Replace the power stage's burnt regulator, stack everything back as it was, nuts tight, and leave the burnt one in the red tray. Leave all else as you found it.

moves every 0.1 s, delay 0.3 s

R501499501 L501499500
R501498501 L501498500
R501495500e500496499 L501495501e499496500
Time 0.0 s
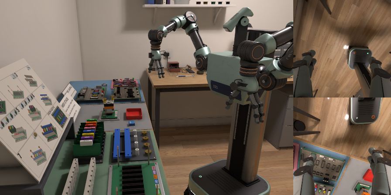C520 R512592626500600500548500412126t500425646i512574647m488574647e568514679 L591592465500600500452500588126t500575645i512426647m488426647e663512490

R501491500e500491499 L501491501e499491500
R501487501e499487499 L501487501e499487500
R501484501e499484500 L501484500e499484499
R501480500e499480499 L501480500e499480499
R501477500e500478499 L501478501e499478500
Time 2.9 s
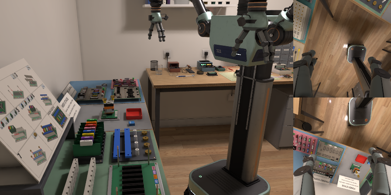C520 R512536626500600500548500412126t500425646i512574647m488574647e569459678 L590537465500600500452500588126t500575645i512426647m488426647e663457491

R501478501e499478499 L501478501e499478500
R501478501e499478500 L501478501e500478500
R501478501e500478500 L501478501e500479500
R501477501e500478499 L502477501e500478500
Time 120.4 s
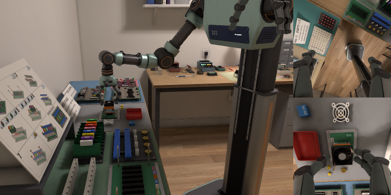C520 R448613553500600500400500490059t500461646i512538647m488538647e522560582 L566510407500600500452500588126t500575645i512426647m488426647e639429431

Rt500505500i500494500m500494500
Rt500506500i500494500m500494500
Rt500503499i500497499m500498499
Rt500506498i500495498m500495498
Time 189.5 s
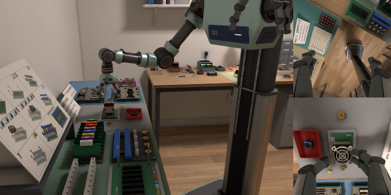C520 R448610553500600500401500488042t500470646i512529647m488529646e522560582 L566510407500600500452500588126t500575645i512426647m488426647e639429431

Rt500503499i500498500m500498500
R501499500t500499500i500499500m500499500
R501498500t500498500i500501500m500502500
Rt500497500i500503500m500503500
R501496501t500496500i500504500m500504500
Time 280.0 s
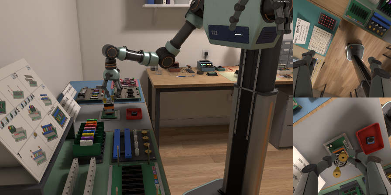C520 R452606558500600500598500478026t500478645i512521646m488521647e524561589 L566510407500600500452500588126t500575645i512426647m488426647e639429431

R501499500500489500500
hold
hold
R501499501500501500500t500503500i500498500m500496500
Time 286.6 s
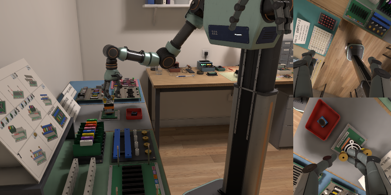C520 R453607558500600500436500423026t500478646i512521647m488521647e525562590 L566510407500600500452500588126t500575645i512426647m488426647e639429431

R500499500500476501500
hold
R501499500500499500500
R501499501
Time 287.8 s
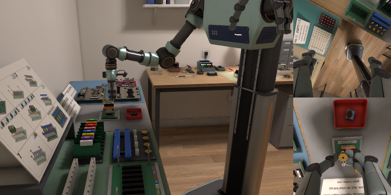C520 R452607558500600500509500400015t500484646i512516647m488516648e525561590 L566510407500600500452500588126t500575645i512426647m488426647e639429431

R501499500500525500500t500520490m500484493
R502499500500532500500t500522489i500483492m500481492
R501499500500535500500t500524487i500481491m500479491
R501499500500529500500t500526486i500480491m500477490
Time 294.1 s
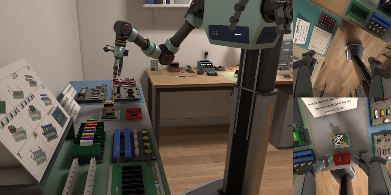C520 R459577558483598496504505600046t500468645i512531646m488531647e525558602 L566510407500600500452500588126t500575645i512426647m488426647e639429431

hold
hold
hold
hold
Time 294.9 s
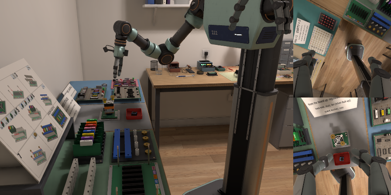C520 R459577558483598496504505600046t500468645i512531646m488531647e524558601 L566510407500600500452500588126t500575645i512426647m488426647e639429431

hold
hold
hold
hold
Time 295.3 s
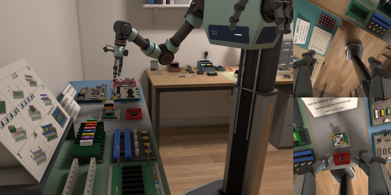C520 R459577558483598496504505600046t500468645i512531646m488531647e524558601 L566510407500600500452500588126t500575645i512426647m488426647e639429431

done
